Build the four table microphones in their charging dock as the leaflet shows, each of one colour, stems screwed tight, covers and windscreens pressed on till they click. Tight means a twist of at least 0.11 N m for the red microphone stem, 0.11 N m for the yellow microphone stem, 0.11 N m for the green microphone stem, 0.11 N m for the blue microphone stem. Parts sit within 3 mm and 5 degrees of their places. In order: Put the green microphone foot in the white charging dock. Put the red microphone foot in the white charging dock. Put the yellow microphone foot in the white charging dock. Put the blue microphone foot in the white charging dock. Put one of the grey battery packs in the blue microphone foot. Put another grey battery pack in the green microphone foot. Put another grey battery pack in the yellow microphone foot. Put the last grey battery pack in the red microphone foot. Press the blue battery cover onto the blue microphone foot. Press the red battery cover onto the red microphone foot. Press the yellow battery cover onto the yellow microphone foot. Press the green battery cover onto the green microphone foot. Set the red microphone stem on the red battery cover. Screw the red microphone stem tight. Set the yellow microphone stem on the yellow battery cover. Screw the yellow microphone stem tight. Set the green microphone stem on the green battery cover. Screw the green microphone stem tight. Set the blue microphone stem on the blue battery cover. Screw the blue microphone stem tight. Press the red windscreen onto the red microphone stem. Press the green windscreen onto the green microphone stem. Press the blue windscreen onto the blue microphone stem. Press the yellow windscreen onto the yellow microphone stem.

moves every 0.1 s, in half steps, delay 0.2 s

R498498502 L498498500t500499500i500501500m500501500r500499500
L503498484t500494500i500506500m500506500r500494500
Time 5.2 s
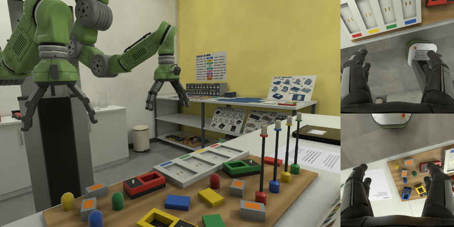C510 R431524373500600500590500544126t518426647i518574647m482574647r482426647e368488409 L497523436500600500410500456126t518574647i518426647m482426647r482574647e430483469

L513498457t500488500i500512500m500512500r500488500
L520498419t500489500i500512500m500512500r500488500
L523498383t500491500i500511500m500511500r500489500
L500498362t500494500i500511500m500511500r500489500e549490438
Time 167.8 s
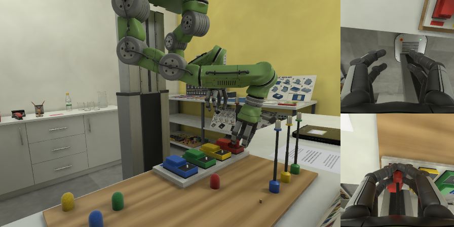C510 R564560429482597519426500433000t519496645i518505646m482518646r482484646e502490438 L556536493500600500428500430049t518533647i518468647m482468647r482532647e509489551

R494498498500526500500
R496498498500526500500
R494498498502526500500
R494498498502526500500
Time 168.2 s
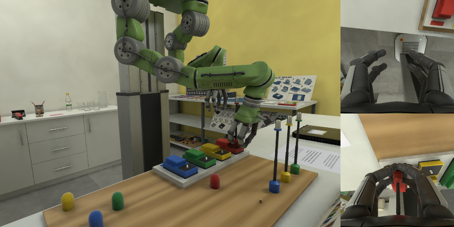C510 R563560429486597522415500448000t519496645i518505646m482518646r482484646e499492438 L556536493500600500428500430049t518533647i518468647m482468647r482532647e509489551

R494498498500526500500
R494498500500528500500
R494496500500528500500
R494498500500526500500
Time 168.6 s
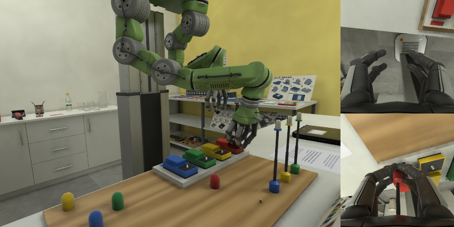C510 R563560428491597524407500464000t519496645i518505646m482518646r482484646e496494438 L556536493500600500428500430049t518533647i518468647m482468647r482532647e509489551

R496498500500520500500
R496498500500514500500
R496498502500510500500
R496498502500510500500
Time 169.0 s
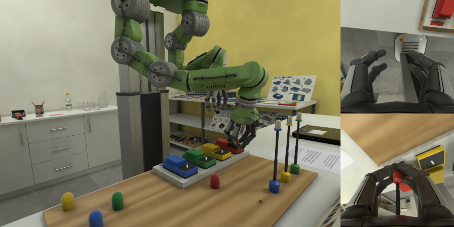C510 R562560428495597525402500480000t519496645i518505646m482518645r482484646e493495439 L556536493500600500428500430049t518533647i518468647m482468647r482532647e509489551

R498498502500510500500
R498498502500498500500
hold
hold
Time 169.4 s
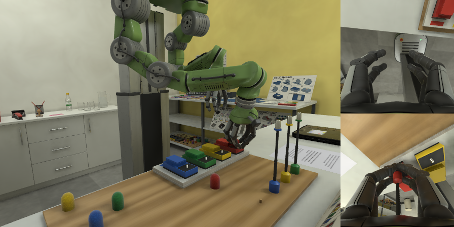C510 R562560428496597525401500483000t519496645i518505646m482518645r482484646e492495439 L556536493500600500428500430049t518533647i518468647m482468647r482532647e509489551

hold
hold
R500498502t500519488i500470480m500470485r500531484
Rt500508494i500484490m500480492r500520491
R500496502t500489500i500507499m500498499r500501499
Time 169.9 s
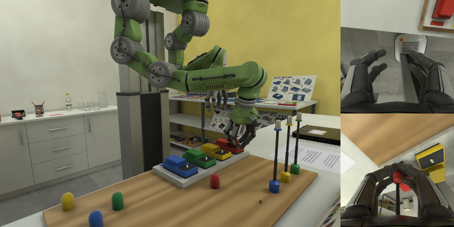C510 R562560428495597525402500482000t519496645i518505646m482518645r482484646e493495439 L556536493500600500428500430049t518533647i518468647m482468647r482532647e509489551

Rt500479501i500521501m500508501r500491501
R498494502i500522502m500509501r500490501
R498490502m500509501r500490500
R498476498m500504500r500495500
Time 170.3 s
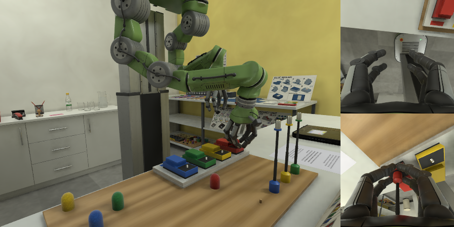C510 R562560428495597525402500482017t519481646i518515645m482521646r482480646e493495439 L556536493500600500428500430049t518533647i518468647m482468647r482532647e509489551

R500456494m500501500r500499500
R501432492
R500412494
R498394498
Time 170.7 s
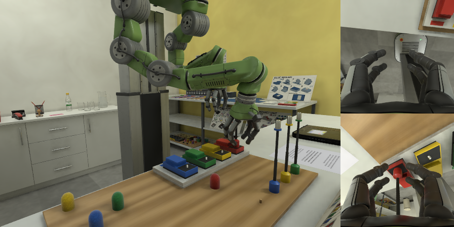C510 R562553427496597525402500482036t519474646i518526647m482527646r482473646e493492439 L556536493500600500428500430049t518533647i518468647m482468647r482532647e509489551

R498384500498500500500
R498386502488498499500
R498394506478498498500
R497408510468500496500
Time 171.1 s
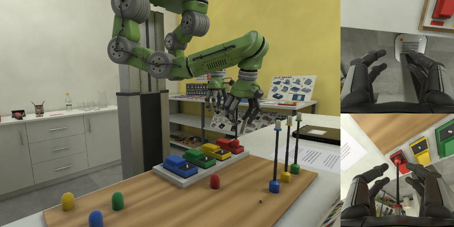C510 R562531427497597524402501482037t519474646i518527647m482527646r482473647e493482439 L556536493500600500428500430049t518533647i518468647m482468647r482532647e509489551

R497422512464500493500
R497454510474500496500
R498482504
hold
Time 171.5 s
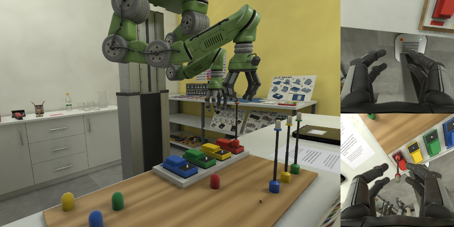C510 R562513428501600501402501482037t519474646i518527647m482527646r482473647e490475443 L556536493500600500428500430049t518533647i518468647m482468647r482532647e509489551

hold
hold
hold
R498500502
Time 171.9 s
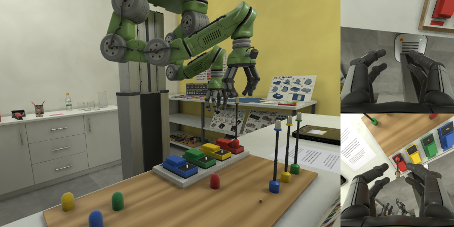C510 R562513428500600500402500482037t519474646i518527647m482527646r482473647e490475443 L556536493500600500428500430049t518533647i518468647m482468647r482532647e509489551

R496502502
hold
hold
hold
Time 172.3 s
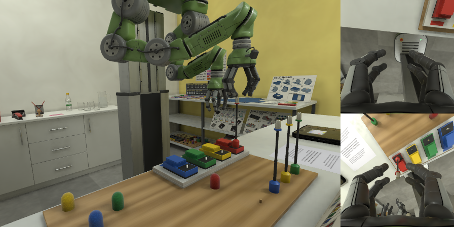C510 R562513428500600500402500482037t519474646i518527647m482527646r482473647e490475444 L556536493500600500428500430049t518533647i518468647m482468647r482532647e509489551

R505488484500494500500i500498500m500499500r500502500e513498493
R512478469500490500500t500507498i500489497m500490497r500511497e523492488
R522480448500484500500t500502500i500498500m500498500r500502500e534488478
R527490432500480500500t500506499i500492498m500492498r500508498
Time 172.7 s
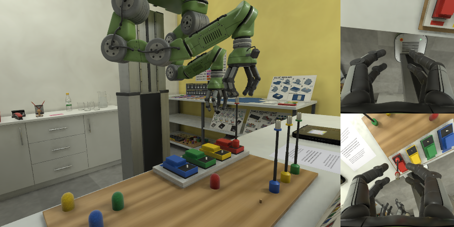C510 R563511425500600500402500478033t519475646i518524646m482525646r482476646e493474442 L556536493500600500428500430049t518533647i518468647m482468647r482532647e509489551

R532498418500476500500t500498501i500503501m500503501r500496501
R535500412498474498500m500502501r500497501
R537500409498472498500
R535502408498472498500
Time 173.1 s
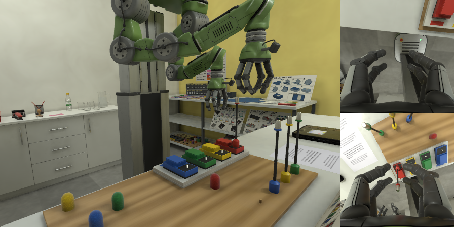C510 R569510409499600501407500463028t519477646i518522646m482522646r482478646e501471435 L556536493500600500428500430049t518533647i518468647m482468647r482532647e509489551

R532518416498476498500
R527540430498480498500
R520548449498484498500
R511542467498490498500
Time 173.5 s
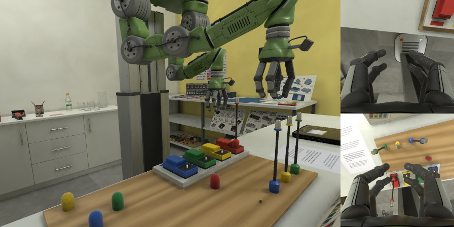C510 R577516390499600501416499446031t519476646i518523646m482524646r482476647e510469426 L556536493500600500428500430049t518533647i518468647m482468647r482532647e509489551

R505524484
R500508496498498496500
hold
hold
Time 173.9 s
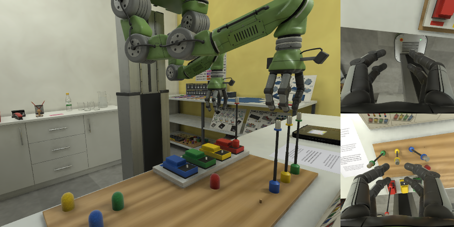C510 R578520387500600500418500443031t519476646i518523646m482524646r482476647e512472424 L556536493500600500428500430049t518533647i518468647m482468647r482532647e509489552

R498500500500500500500
R498500500
R498510500t500504500i500496500m500496500r500505500
R498528500
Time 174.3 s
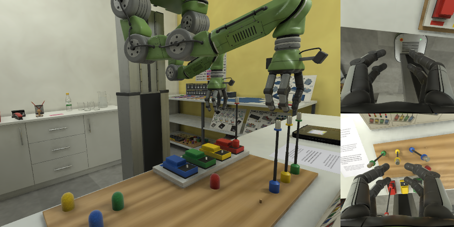C510 R578521387500600500418500443031t519476646i518523646m482524646r482476647e511472424 L556536493500600500428500430049t518533647i518468647m482468647r482532647e509489551

R498540500t500504500m500496500r500505500
R498532500t500504500i500496500m500496500r500505500
R498518500t500504500i500496500m500496500r500505500
R498508500t500504500m500496500r500505500
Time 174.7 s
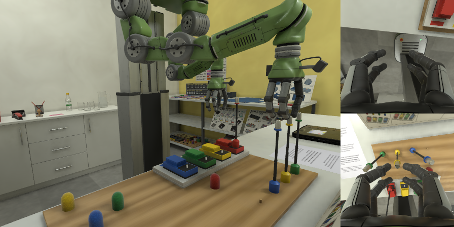C510 R578527387500600500418500443022t519481646i518519646m482519646r482482647e511475424 L556536493500600500428500430049t518533647i518468647m482468647r482532647e509489551

Rt500504500i500496500m500496500r500505500
R498500502t500504500i500496500m500496500r500505500
R498500502t500504500m500496500r500505500
Rt500504500i500496500m500496500r500505500
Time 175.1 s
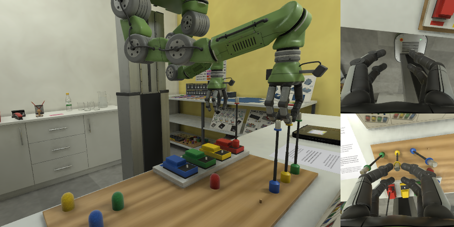C510 R578528387500600500418500443013t519486646i518515646m482515646r482487647e511476424 L556536493500600500428500430049t518533647i518468647m482468647r482532647e509489551

R498500500t500504500i500496500m500495500r500505500
Rt500499500i500501500r500505500
Rm500495500r500505500
Rm500495500r500503500
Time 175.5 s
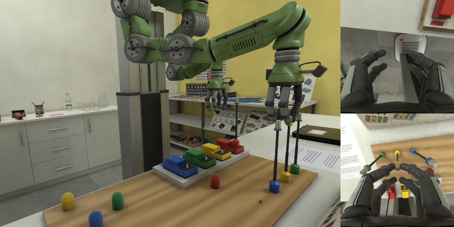C510 R578528387500600500418500443009t519488647i518514647m482510646r482493647e511476424 L556536493500600500428500430049t518533647i518468647m482468647r482532647e509489551

Rm500495500
R498494500t500505498i500493498m500493497r500508496e500492500 L498494500
R498482502t500514494i500480492m500482490r500520489e500478500 L498482502e500482500
R498464502t500501500i500499500m500497499r500502499e500462500 L498466502e500466500
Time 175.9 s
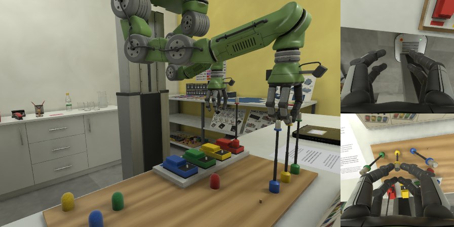C510 R578528387500600500418500443009t519488646i518513646m482507647r482495647e511476424 L556535493500600500428500430049t518533647i518468647m482468647r482532647e509489551

R498452502t500506497i500490496m500487494r500513494e500452500 L498454502e500456498
R498442500t500515493i500479489m500476487r500524486e502446500 L498444500e502452498
R498440500t500521489i500470483m500468480r500532479e502446500 L498440500e502452496
R498442500m500468480e502448500 L498442500e502452498
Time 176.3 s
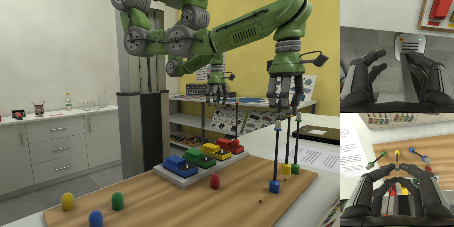C510 R578519387500600500418500443006t519489646i518512646m482506646r482495647e511467424 L556527493500600500428500430049t518533647i518468647m482468647r482532647e509481551

R498452502r500532479e500454500 L498454502e500452500
R498466502e500460500 L498468500e498454502
R498484502
hold
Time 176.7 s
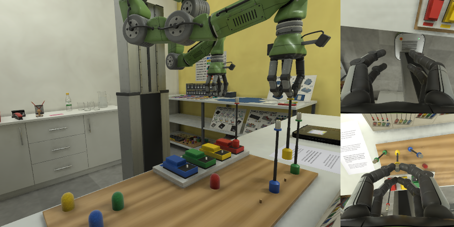C510 R578509387500600500418500443005t519490645i518511645m482505646r482496646e511457424 L556517493500600500428500430049t518533647i518468647m482468647r482532647e509471551

L498500502
hold
Rt500517491i500475487m500472483r500529482
R496496502t500511495i500484493m500481490r500520489
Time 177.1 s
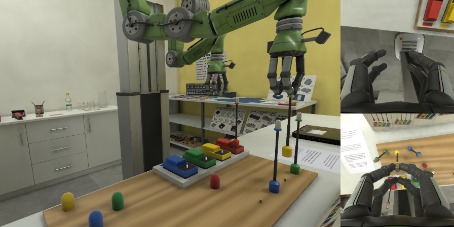C510 R578509387500600500418500443005t519490645i518511645m482505646r482496646e511456424 L556516493500600500428500430049t518533647i518468647m482468647r482532647e509470551

R483486513500492500500t500508497i500488495m500485493r500516492
R468478526500484500500
R449480542500476500500t500509496i500486494m500483491r500518491
R434490555500468500500t500512494i500483492m500479489r500521489
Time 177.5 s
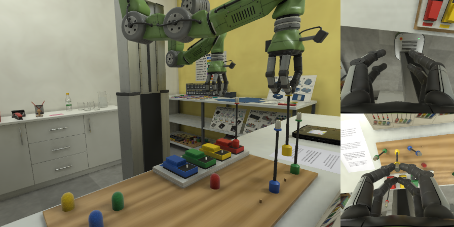C510 R575507389500600500421500439006t519489646i518512646m482506647r482495647e508456426 L556516493500600500428500430049t518533647i518468647m482468647r482532647e509470552

R421498566500460500500t500514493i500480490m500476487r500524486
R414500574500456502500t500516492i500477488m500474484r500527484
R410500575500454502500t500518491i500474486m500471482r500529482e412514552
R412502576502454502500t500520490i500471484m500468480r500532479e414522548
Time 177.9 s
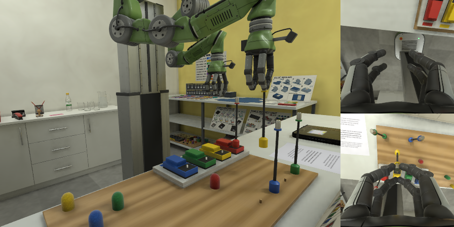C510 R558506404501600499442500418005t519490646i518511645m482506646r482496647e492459436 L556516493500600500428500430049t518533647i518468647m482468647r482532647e509470551

R421518568502460502500e421528542 Le500502500
R432534557502466504500
R449542542502474504500
R466536529502482502500
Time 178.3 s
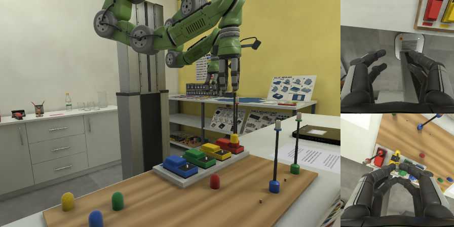C510 R545509416501600500464500407004t519490646i518511645m482505646r482496647e475465445 L556516493500600500428500430049t518533647i518468647m482468647r482532647e509470551

R483522517t500514493i500479490m500476486r500525486
R494508506t500508496i500488495m500484492r500516492
hold
hold
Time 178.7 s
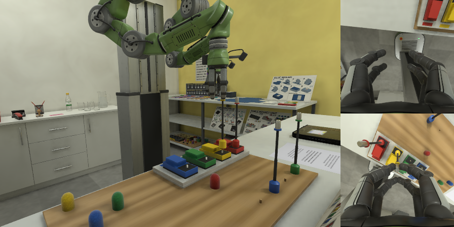C510 R540514420500600500472500404005t519490646i518511646m482505646r482495647e470467447 L556516493500600500428500430049t518533647i518468647m482468647r482532647e509470551

R498502500m500484492
R496506500
R496508500
R498506500
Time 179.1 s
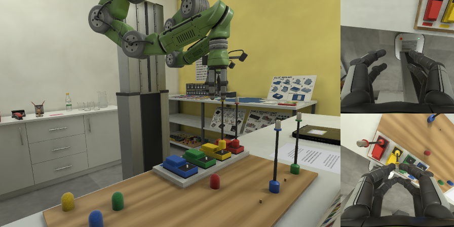C510 R540515420500600500472500404006t519489646i518511646m482506647r482495647e470467447 L556516493500600500428500430049t518533647i518468647m482468647r482532647e509470551

hold
R498502500
hold
hold
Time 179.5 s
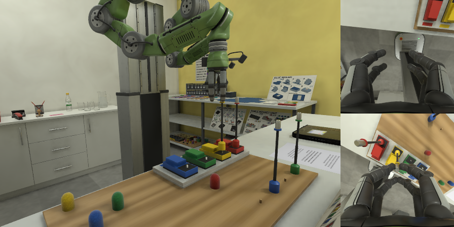C510 R540516420500600500472500404006t519489646i518511646m482506647r482495647e469467447 L556516493500600500428500430049t518533647i518468647m482468647r482532647e509470551

hold
R500500500
R500502500
R498504500
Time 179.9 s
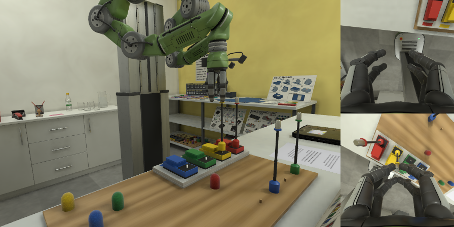C510 R540516420500600500472500404006t519489646i518511646m482506647r482495647e469467447 L556516493500600500428500430049t518533647i518468647m482468647r482532647e509470551

R498504500
R498504500
R500506500
R500506500
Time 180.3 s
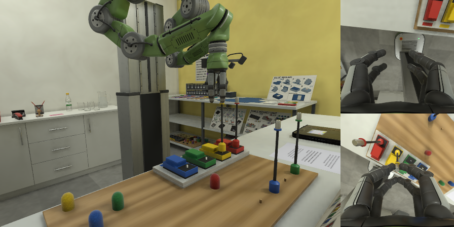C510 R539517420500600500472500404006t519489646i518511646m482506647r482495647e469468448 L556516493500600500428500430049t518533647i518468647m482468647r482532647e509470551

R500506502
hold
R498504502500498500500t499511495i501484493m500481490r500520489
Rt499513494i501481491m500478488r500523487
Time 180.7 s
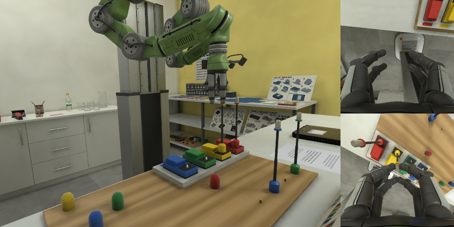C510 R540518420500600500471500404006t519490646i518512646m482506647r482495647e469468448 L556516493500600500428500430049t518533647i518468647m482468647r482532647e509470551

Rt500515493i501478489m500475486r500526485
Rt500512495i501482492m500479489r500521489
Rt500504498i500494498m500493497r500507497
R496506500500498500500t500499500i500501500m500501500r500499500
Rt500498500i500501500m500501500r500499500
R496504502t500498500i500502500m500502500r500498500
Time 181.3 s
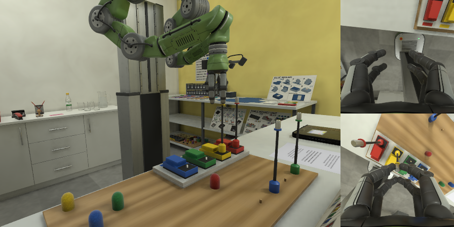C510 R540518420501600500473500404007t519489646i518512646m482507647r482494647e469469448 L556516493500600500428500430049t518533647i518468647m482468647r482532647e509470551

Rt500498500i500502500m500502500r500498500
Rt500494500i500505500m500507499r500493499
Rt500491500i500509500m500512499r500487499
R500498500t500494501i500507501
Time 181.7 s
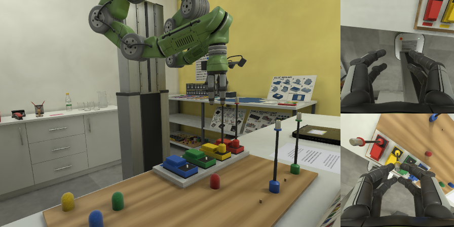C510 R539519420501600500473500404016t519484646i518517646m482511647r482490647e469469448 L556516493500600500428500430049t518533647i518468647m482468647r482532647e509470551

Ri500503500m500507500
R500498500i500499500
Ri500498500
hold
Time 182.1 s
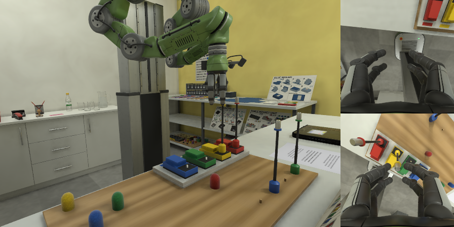C510 R540518420501600500473500404025t519480647i518521646m482520646r482480646e469469448 L556516493500600500428500430049t518533647i518468647m482468647r482532647e509470551

hold
R500498500t500505500i500496500m500496500r500505500
R500496498500502500500i500495500
Rt500505500m500496500
Rt500505500i500495500m500496500r500505500
Rt500505500i500495500m500496500r500505500
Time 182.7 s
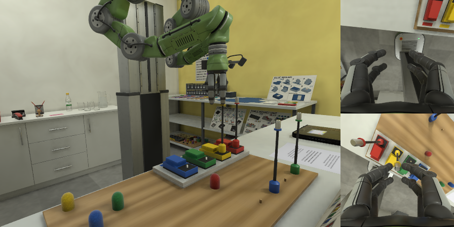C510 R540518420500600500472500404015t519484647i518516646m482516646r482484646e469468448 L556516493500600500428500430049t518533647i518468647m482468647r482532647e509470551

Rt500505500i500495500m500496500r500505500
Rt500501500i500495500m500496500r500505500
Ri500500499m500496500r500505500
Ri500500499m500496500r500505500
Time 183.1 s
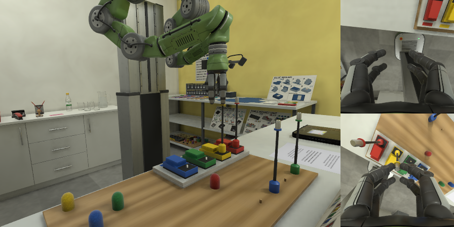C510 R540518420501600500472500404009t519488647i518513647m482512646r482489647e469468448 L556516493500600500428500430049t518533647i518468647m482468647r482532647e509470551

Rm500496500r500505500
Rm500496500r500504500
Rm500495500
R498500502500504500500t500506497i500493497m500494497r500507496
